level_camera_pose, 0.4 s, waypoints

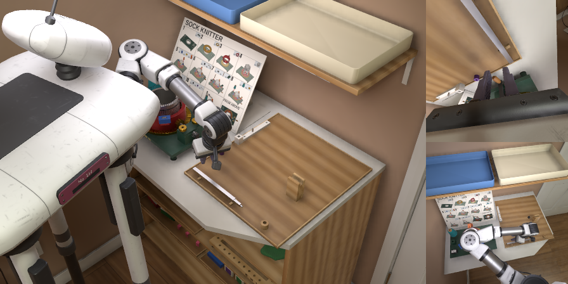R -40 1095 1172, -15 92 37, -93 -1 -36, 24. Base. Camera 1179, -1 66 75, 100 2 0
R490774543485592537407499464024 B500500500

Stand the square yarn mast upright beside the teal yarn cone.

R492782532467587537425500434024
